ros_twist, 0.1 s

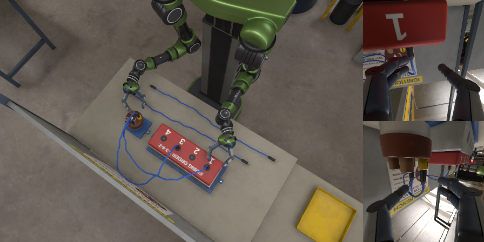R 492 -183 1002, 64 76 -7, -77 64 -11, 58, tips 0 -38 145, 12 37 146, -12 37 146. L 498 334 1015, 99 12 -2, -11 98 17, 59, tips 0 39 146, 12 -37 146, -12 -37 147. Base. Camera 740 387 2313, -23 -23 -95, -57 82 -6

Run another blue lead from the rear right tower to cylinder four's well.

right_twist: {linear: {x: -0.030, y: -0.050, z: -0.001}, angular: {x: -0.70, y: 0.05, z: 0.06}}
right_gripper: {position: 0.060}
right_thumb: {thumb_x: 0.000, thumb_y: 0.000, thumb_z: 0.000}
right_index: {index_x: 0.000, index_y: 0.000, index_z: 0.000}
right_middle: {middle_x: 0.000, middle_y: 0.000, middle_z: 0.000}
left_twist: {linear: {x: -0.014, y: 0.147, z: 0.061}, angular: {x: 0.75, y: 0.32, z: 0.55}}
left_gripper: {position: 0.060}
left_thumb: {thumb_x: 0.000, thumb_y: 0.000, thumb_z: 0.000}
left_index: {index_x: 0.000, index_y: 0.000, index_z: 0.000}
left_middle: {middle_x: 0.000, middle_y: 0.000, middle_z: 0.000}
cmd_vel: {linear: {x: 0.000, y: 0.000}, angular: {z: 0.00}}
